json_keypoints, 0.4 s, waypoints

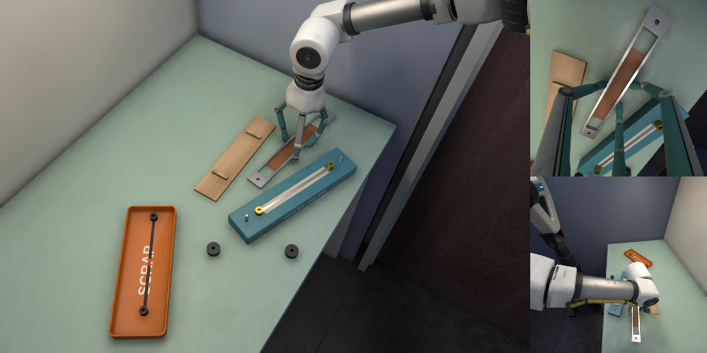R 508 -456 17, 0 0 -100, -99 16 0, 47, tips 0 -32 204, 24 16 204, -24 16 204. Base. Camera 250 208 881, 26 -51 -82, -86 -51 5
{"arm": {"points": [508.1, -455.5, 136.8, 541.2, -461.0, 16.8, 475.4, -450.5, 16.7], "thumb": [0.0, -32.1, 204.2], "index": [23.8, 16.0, 204.4], "middle": [-23.7, 15.8, 204.4]}, "base": [0.0, 0.0, 0.000]}

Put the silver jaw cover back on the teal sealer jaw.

{"arm": {"points": [494.8, -431.4, 197.2, 520.3, -435.6, 77.2, 469.1, -427.5, 77.2], "thumb": [0.0, -18.9, 202.0], "index": [18.9, 6.9, 203.1], "middle": [-19.4, 5.9, 203.0]}, "base": [0.0, 0.3, 0.000]}
